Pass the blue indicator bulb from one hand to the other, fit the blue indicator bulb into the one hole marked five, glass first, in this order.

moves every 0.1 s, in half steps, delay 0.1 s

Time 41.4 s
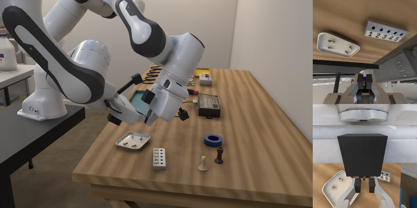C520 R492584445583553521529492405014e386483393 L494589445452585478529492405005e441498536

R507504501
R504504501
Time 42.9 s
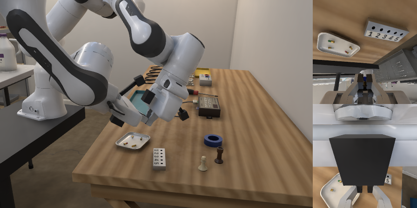C520 R493585445583553521529492405009e387484393 L494589445452585478529492405005e441498536

R500500500500500500497
hold
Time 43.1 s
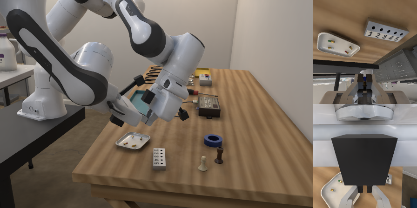C520 R493585445583553521529492405006e387484393 L494589445452585478529492405005e441498536

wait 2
L500500500499500501511
hold
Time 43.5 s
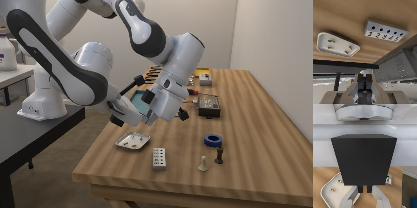C520 R493585445583553521529492405006e387484393 L494589445452585478529492405005e441499536

hold
hold
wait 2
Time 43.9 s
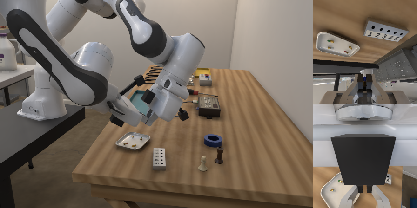C520 R493585445583553521529492405006e387484393 L494589445452585478529491405005e441499536

hold
hold
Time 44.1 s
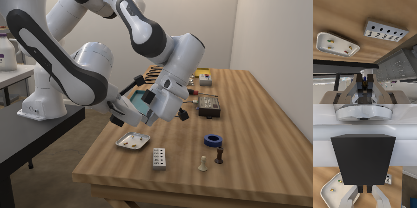C520 R493585445583553521529492405006e387484393 L494589445452585478529491405016e441499536

hold
L503500500
L509500503
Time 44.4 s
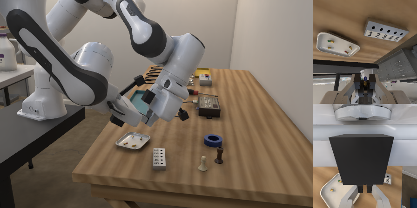C520 R493585445583553521529492405006e387484393 L494589445452585478529491405016e441499536

L517498505
R504502496499500501500 L530486512
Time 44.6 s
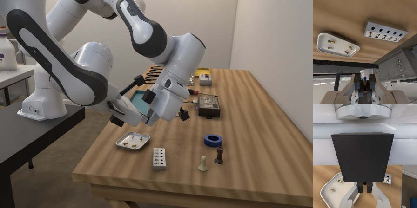C520 R493585445583553521529492405006e387484393 L495589446452585478529491405016e442500536

R507506487499500507500 L540468519
R511512474497502514500 L540458533
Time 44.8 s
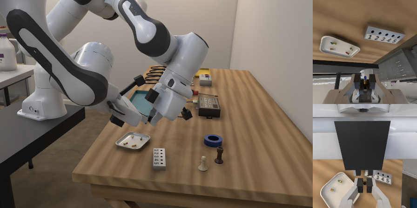C520 R494585445582554520529492405006e387484393 L499587447452585478529491405016e442500536

R519520460495504523500 L532458550
R525528452495504528500 L521466568
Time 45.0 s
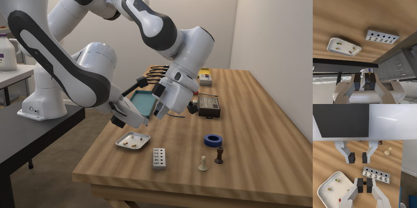C520 R495587441579559519528492404006e390486393 L503582452452585478529491405016e442499539

R526532444498504531500 L510478582
R525534446499506530500 L499490591501500501500
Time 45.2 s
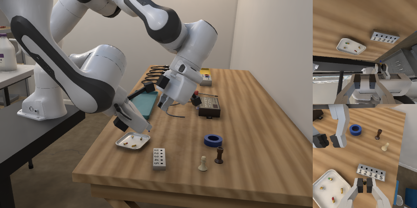C520 R498590435571568516528494404006e393490395 L505579460452585477529491405016e440495543

R526536453499506527500 L496492596
R523536464500504523500 L494492598
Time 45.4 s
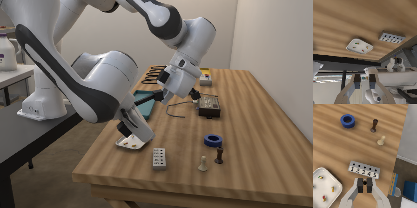C520 R500594429563576515526497403006e396496403 L505578470452585478529491405016e437491548

R519532471500504517500 L494492598
R512530476499504513500 L494494589
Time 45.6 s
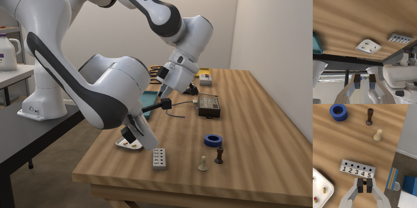C520 R503597425557581514525500403006e399503408 L504577481452585477529491405016e434487552

R505522489 L497494578
R503512494499500501500 L498496559
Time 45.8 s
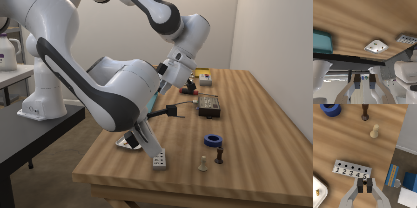C520 R504600423554583513524500403006e401507409 L504576490452585477529491405016e431484555

L498496534
L499500516
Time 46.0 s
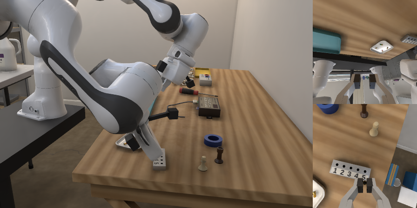C520 R504601423553583513524500403006e401508409 L504576496452585477529491405016e430483556

hold
hold
